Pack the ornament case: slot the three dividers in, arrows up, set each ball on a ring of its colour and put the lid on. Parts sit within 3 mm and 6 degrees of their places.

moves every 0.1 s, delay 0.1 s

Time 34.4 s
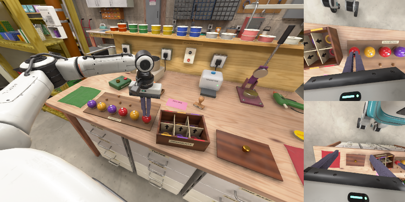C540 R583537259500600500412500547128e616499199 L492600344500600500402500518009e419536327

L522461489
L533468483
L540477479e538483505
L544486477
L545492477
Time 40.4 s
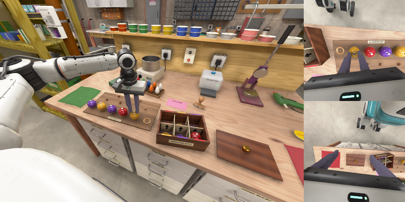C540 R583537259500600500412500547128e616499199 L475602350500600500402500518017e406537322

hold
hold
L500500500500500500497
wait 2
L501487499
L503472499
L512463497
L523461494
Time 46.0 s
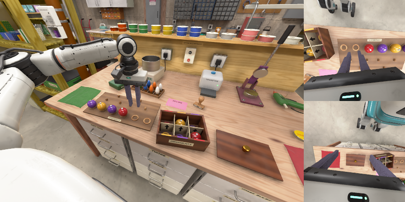C540 R583537259500600500412500547128e616498199 L475590350501600500402501518028e408533322

L460517510
L471522508
L485522504
L495517502
L500509501
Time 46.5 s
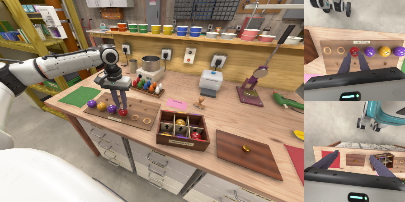C540 R583537259500600500412500547128e616498199 L459600355500600500402500518028e395537315

hold
L500500500
hold
hold
L500500500500500500480
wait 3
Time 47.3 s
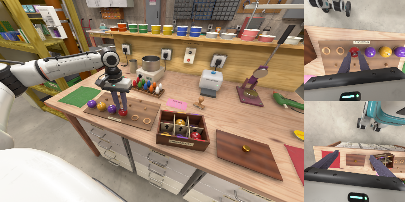C540 R583537259500600500412500547128e616498199 L459602355500600500402500518026e395537315

hold
hold
L500500500500500500497
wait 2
L501486500
L504472499
L514463496
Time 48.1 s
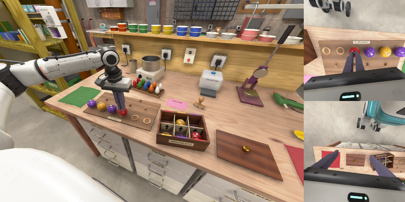C540 R583537259500600500412500547128e616498198 L459599355500600500402500518008e395537315

L524461493e517485511
L535467490
L543477487
L547486486
L549492485
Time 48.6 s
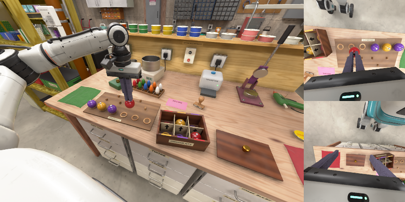C540 R583537259500600500412500547128e616498199 L474582350500600500402500518008e406530321

L550497485e539492514
L550500485e541493512
L549500485e541493509
L548501485
L543502487
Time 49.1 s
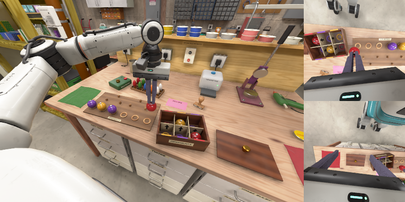C540 R583537259500600500412500547128e616498199 L501580342499600500402499518008e428526329

L536504490
L524507493
L513509496
L506506498
hold
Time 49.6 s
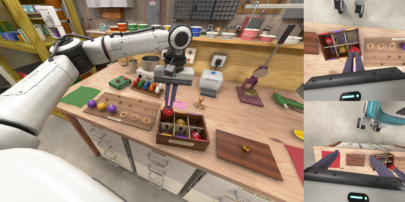C540 R583536259500600500411500547128e616498199 L517582337500600500402500518008e443526330

hold
hold
hold
L499516500
L499532500
L500537500
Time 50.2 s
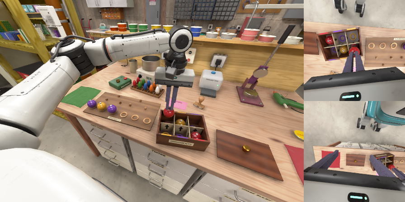C540 R583536259500600500412500547128e616498199 L518585337500600500402500518008e443528330

L500533500e497511501
L500525500e500509501
L500515500e499507500
L500507500e499503500
hold
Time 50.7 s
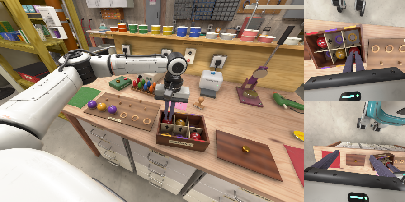C540 R583536259500600500412500547128e616498199 L518601337500600500402500518008e443534331

hold
hold
L500500500500500500505
hold
hold
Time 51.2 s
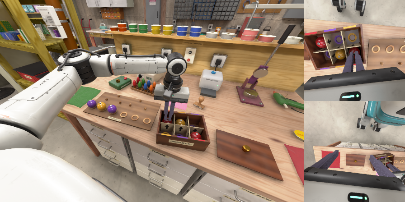C540 R583536259500600500412500547128e616498199 L518601337500600500402500518008e443535331

hold
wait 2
L496483502500500500515
L490468504
L474471508
L458483512
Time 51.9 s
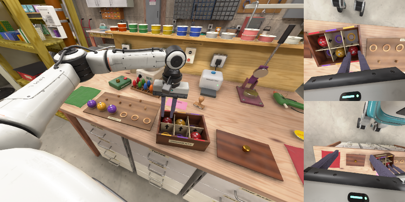C540 R583536259500600500412500547128e616498199 L515594338500600500402500518028e441532331

L449492515
L448497516e454498490
L448500516
L449500516
L448501516
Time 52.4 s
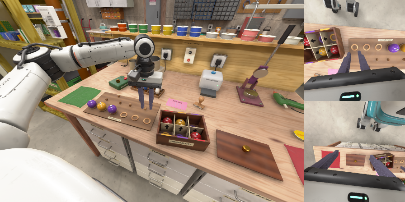C540 R583537259500600500411500547128e616498199 L490590346501600500402501518028e417531326

L448501516
L448501516
L449502516
L449505516
L451510516
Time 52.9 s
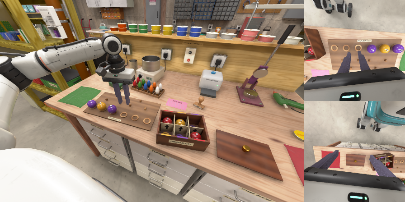C540 R583537259500600500412500547128e616498199 L461590354501600500402501518028e397534316

L460517513
L470522509
L484521505
L494517502
L499510500
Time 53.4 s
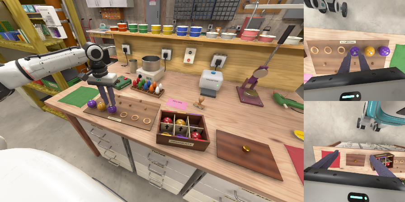C540 R583537259500600500412500547128e616498199 L442599360500600500402500518028e388538308

hold
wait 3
L500500500500500500479
hold
hold
hold
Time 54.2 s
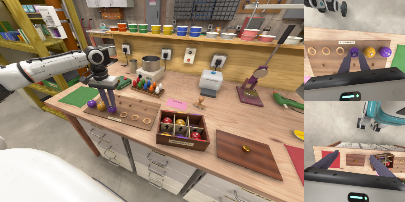C540 R583537259500600500412500547128e616498199 L442602360500600500402500518028e388538308

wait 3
L500500500500500500497
hold
hold
L502486500
L505471499e505490503
L516463496
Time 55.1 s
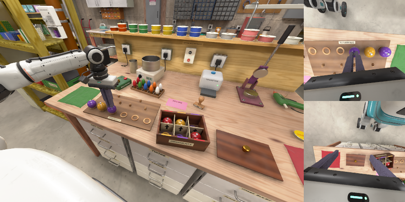C540 R583537259500600500412500547128e616498198 L442600360500600500402500518008e388538308

L528462493
L538469490
L545478488
L549486487
L551492486
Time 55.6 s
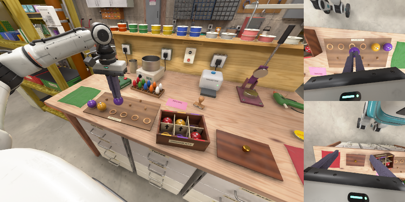C540 R583536259500600500412500547128e616498199 L458582356500600500402500518008e397532316

L551496486e534491518
L551498486e537491517
L552499486e538493515
L552501486
L551501486
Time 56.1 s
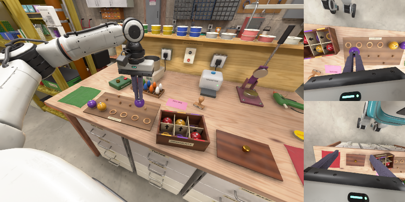C540 R583537259500600500411500547128e616498199 L486580349499600500402499518008e417528326

L551500486
L551500486
L552500486e547495503
L552500487e547492499
L551499487
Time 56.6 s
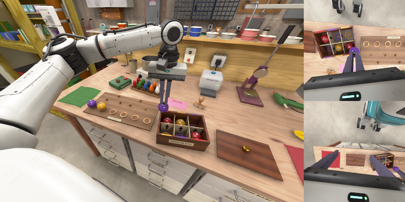C540 R583537259500600500411500547128e616498199 L515580341499600500402499518008e442526330

L551500486
L550500486500500499500
L544502488
L537504490
L525507494
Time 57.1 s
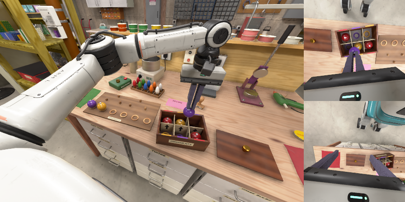C540 R583537259500600500412500547128e616498199 L541580334499600499402499518008e468524325

L515508497
L506506499
hold
hold
hold
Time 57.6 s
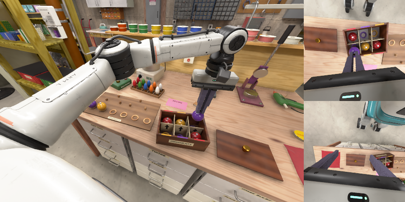C540 R583537259500600500411500547128e616498199 L549583332500600500402500518008e475526323

hold
L500516500
L500532500e499512503
L500537500
L500532500
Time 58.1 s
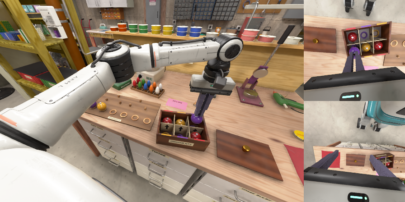C540 R583537259500600500412500547128e616498199 L549590332500600500402500518008e475529324

L500524499
L500516499
L500508500
hold
hold
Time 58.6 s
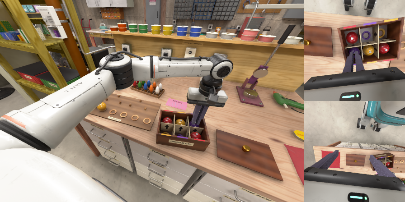C540 R583536259500600500412500547128e616498199 L549601331500600500402500518008e474534324

hold
L500499500500500500505
hold
L500500500
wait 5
L496483501500500500515
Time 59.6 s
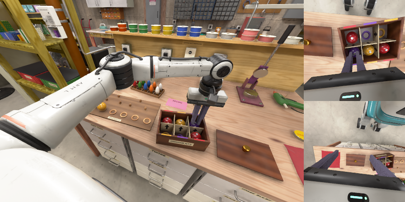C540 R583536259500600500412500547128e616498199 L549601331500600500402500518013e474534324

L489468503
L473470508
L457482512e458489512
L448492515
L447497515
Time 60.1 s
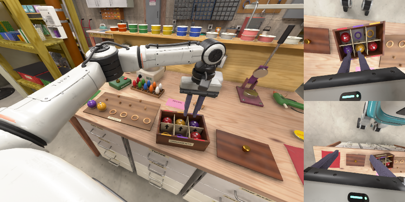C540 R583536259500600500412500547128e616498199 L538590335500600500402500518028e463528328

L447500514
L447501514
L447501515e452502499
L447500515e452500495
L447500515e454502492
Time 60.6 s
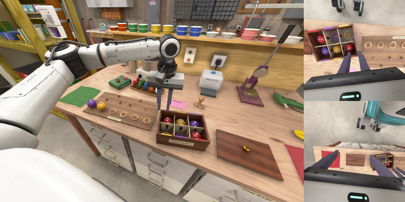C540 R583536259500600500411500547128e616498198 L509590343501600500402501518028e435530330

L447501515e456503489
L447500515
L447500515
L447499515
L447500515
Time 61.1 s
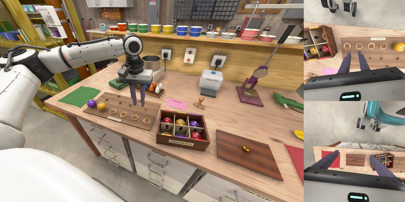C540 R583536259500600500411500547128e616498199 L480590351501600500402501518028e410532323

L448500515
L447500515
L447501515
L447503515e477500480
L448506514
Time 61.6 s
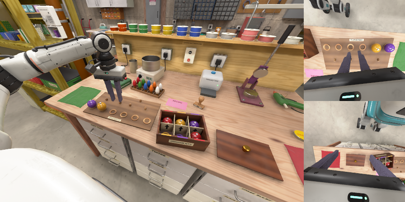C540 R583536259500600500412500547128e616498199 L451590359501600500402501518028e393535313

L451509514
L459516512
L469522509
L483522505
L494517501
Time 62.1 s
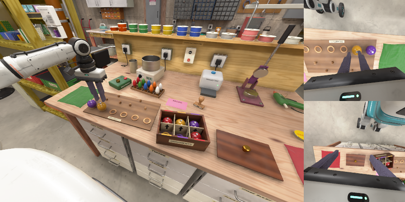C540 R583536259500600500412500547128e616498199 L427597366501600499402501518028e384537304

L500509500
L501503500
hold
L500500500
hold
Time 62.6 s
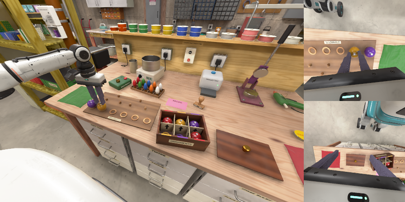C540 R583536259500600500412500547128e616498199 L426601366500600500402500518028e384537304

hold
L500500500500500500479
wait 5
L500500500500500500497
hold
hold
L501486499
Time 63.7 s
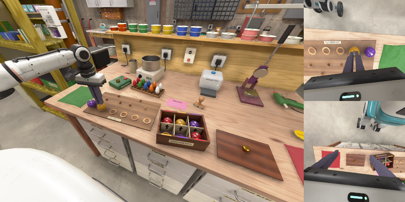C540 R583536259500600500412500547128e616498199 L426601366500600500402500518008e384537304

L504471498
L515462493
L526462487
L536469482
L542478479
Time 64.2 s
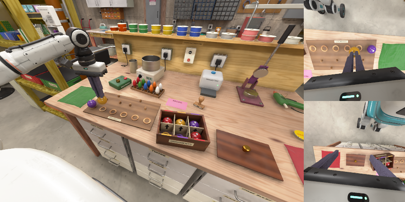C540 R583536259500600500412500547128e616498199 L434585362500600500402500518008e386535306

L545487477e515492514
L547492477e516490514
L548496476
L548498476
L548500476
